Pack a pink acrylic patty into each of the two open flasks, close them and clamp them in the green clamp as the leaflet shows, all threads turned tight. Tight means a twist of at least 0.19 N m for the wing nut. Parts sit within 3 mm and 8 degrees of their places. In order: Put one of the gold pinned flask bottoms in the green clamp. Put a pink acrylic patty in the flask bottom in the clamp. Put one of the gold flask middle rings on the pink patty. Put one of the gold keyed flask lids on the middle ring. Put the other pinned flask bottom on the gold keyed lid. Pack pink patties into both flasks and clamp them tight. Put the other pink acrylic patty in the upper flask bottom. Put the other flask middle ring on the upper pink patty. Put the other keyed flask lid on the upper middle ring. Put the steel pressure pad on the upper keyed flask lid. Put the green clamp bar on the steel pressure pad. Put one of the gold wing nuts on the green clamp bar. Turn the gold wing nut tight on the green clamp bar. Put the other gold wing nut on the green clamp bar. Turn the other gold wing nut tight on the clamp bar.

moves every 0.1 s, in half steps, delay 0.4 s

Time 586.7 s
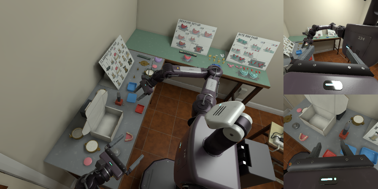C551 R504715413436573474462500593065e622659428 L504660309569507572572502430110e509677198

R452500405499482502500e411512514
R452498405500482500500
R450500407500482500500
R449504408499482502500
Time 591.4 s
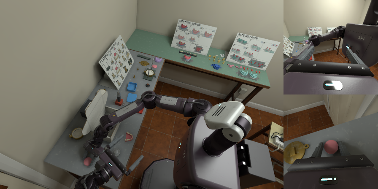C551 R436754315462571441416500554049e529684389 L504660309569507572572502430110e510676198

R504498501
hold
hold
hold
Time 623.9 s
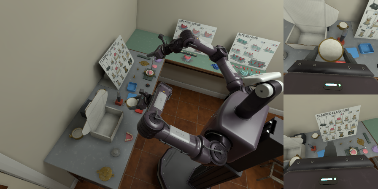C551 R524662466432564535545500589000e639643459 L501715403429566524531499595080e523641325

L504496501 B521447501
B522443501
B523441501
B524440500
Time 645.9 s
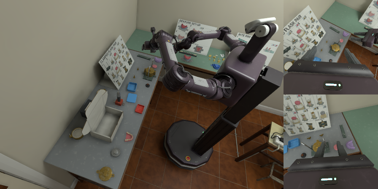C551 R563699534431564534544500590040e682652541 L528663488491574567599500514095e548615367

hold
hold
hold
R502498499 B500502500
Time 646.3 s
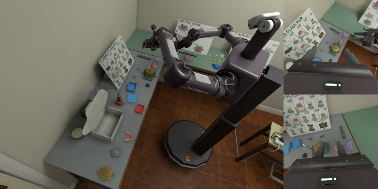C551 R563696534431564534544500590040e682647541 L528660488491574567599500514095e548610367

B500507500
B500514500
L498500493 B500522499
L496500491501500498500 B499528499
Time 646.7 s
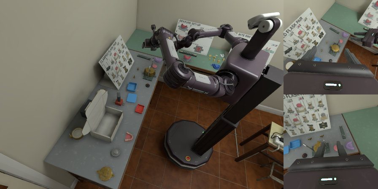C551 R563696534431564534544500590040e682647541 L528660488490574567599500514095e548610366

B499534500
B500539500
B500545500
B499549500
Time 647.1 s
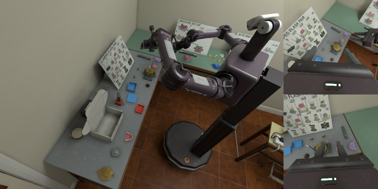C551 R558696527431564534544501590040e676647534 L523660482491574567599500514095e542610360

B499553499
B500557499
B500560500
B499562500
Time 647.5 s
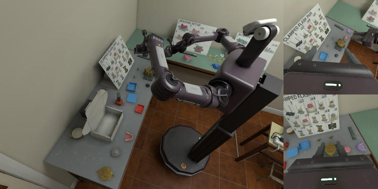C551 R548696514431564534544501590040e668647523 L513660469491574567599500514095e533610349

B499564499
B499565499
B499565500
B499564500
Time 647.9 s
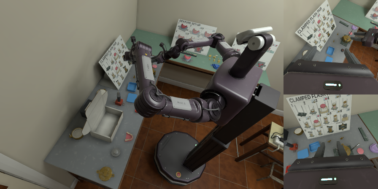C551 R532696494431564534544500590040e652647504 L497660449491574567599500513095e517610330

B499563499
B500562499
B500559499
B499555500
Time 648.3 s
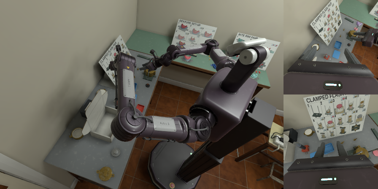C551 R511696469431564534545500590040e630647476 L476660424491574567599499513095e495610302

B499552500
B499547499
B500543499
B500537500
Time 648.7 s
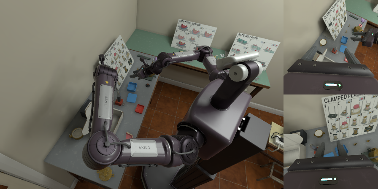C551 R497696451431564534545500589040e617647460 L461660406492574567599499513095e482610287

B500531500
B499525500
B500519500
B500512500
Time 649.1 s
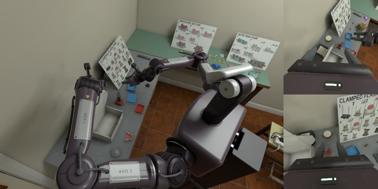C551 R483696433431564534545500589040e602647440 L447660388492574567599499513095e466610267

hold
hold
hold
hold
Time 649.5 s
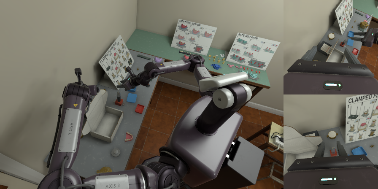C551 R477696427431564534545500589040e597647434 L442660382492574567599499513095e461610261

hold
hold
L488506492500502500500
L474516488498506499500
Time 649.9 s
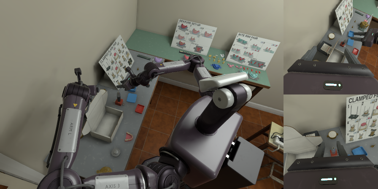C551 R478696427431564534545500589040e596647433 L442660382492574567599500513095e460610260

L456532481498510499500
L438542476498512501500
L429548471498514501500
L428552469496514499500
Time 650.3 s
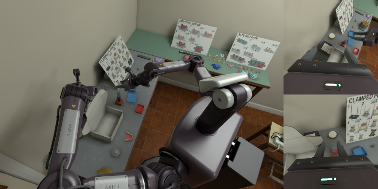C551 R477696427431564534545500589040e596647433 L440661381492574567599500512095e460610260

L433558466496514499500
L441564466498516501500
L452574465498516501500
L462580464496516501500
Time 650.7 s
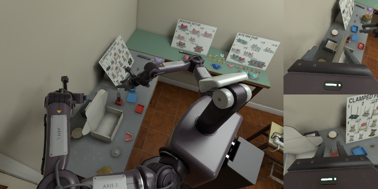C551 R477696427431564534545500589040e596647433 L426671376499575566600500502095e459614260

L473584463495516503500
L483588464495514503500
L492590462496514501500
L496590463498514501500
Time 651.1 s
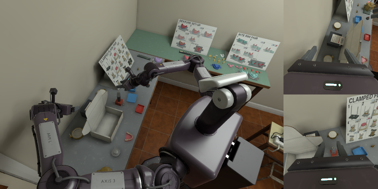C551 R477696427431564534545500589040e596647433 L413687369507577563599499489095e456620263

L498592464498514501500
L500592465496514501500
L497592466496514501500
L499590468498514501500
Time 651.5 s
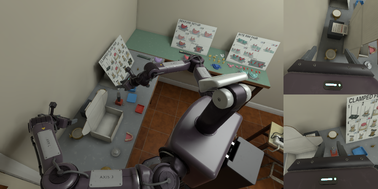C551 R477696427431564534545500589040e596647433 L409709360514580559597500476095e454628267

L504582480498510501500
L506570493498506501500
L506550502
L507530506
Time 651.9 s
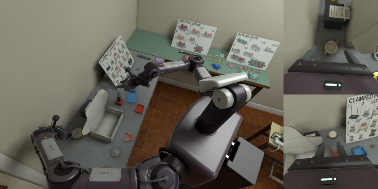C551 R477696427431564534545500589040e596647433 L407728354520581555594499467095e453635271

L505512506
L504502501
hold
hold
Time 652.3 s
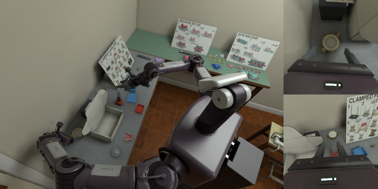C551 R477696427431564534545500589040e596647433 L408743353522582553593499463095e454645277

hold
hold
L502496499
L504494501
hold
